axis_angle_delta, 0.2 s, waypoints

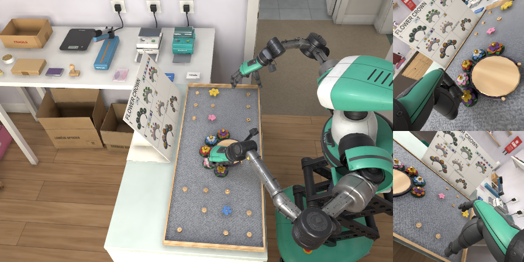R 448 -270 150, 0 0 -100, 100 1 0, 96, tips 15 -12 123, 24 106 124, 7 106 126, -10 40 66, -21 39 59. L 543 99 64, 0 0 -100, -87 49 0, 0, tips 21 -44 80, 17 -47 124, 6 -44 74, -10 -40 66, -22 -39 60. Base. Camera 516 882 1190, 10 -64 -76, -99 -9 -5

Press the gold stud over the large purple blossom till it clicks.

right position: 0.0 0.0 0.0; rotation: -0.01 1.00 -0.02 0.1; thumb: 0.0 0.0 0.0; index: 0.0 0.0 0.0; middle: 0.0 0.0 0.0; ring: 0.0 0.0 0.0; little: 0.0 0.0 0.0
left position: 0.0 0.0 -0.7; rotation: 0.51 0.86 -0.09 0.1; thumb: 0.1 0.0 0.0; index: -0.1 -0.2 0.1; middle: 0.0 0.0 0.1; ring: 0.0 0.0 0.0; little: 0.0 0.0 0.1
base: 0.0 0.0 0.0
